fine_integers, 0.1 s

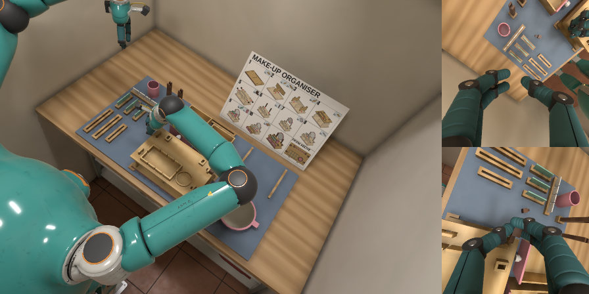R 491 14 139, 15 47 -87, 88 34 33, 0, tips 0 -11 145, 12 1 143, -12 13 147. L 580 201 325, 0 1 -100, -78 -63 0, 16, tips 0 17 145, 12 -16 146, -12 -16 146. Base. Camera 21 -417 1020, 52 17 -84, 55 -81 17
49074,1371,13942,-15675,-24611,-7390,16,0,-1065,14455,1151,70,14319,-1151,1253,14744,58029,20072,32531,-28314,13477,53,1618,0,1729,14506,1151,-1575,14642,-1151,-1623,14628,0,0,0

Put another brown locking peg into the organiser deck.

48367,1205,12543,-15163,-24777,-7336,0,0,-232,14122,1152,-27,14270,-1152,-198,14152,58023,20096,32520,-28309,13474,57,1627,0,1650,14502,1151,-1537,14635,-1152,-1634,14624,2,-3,0
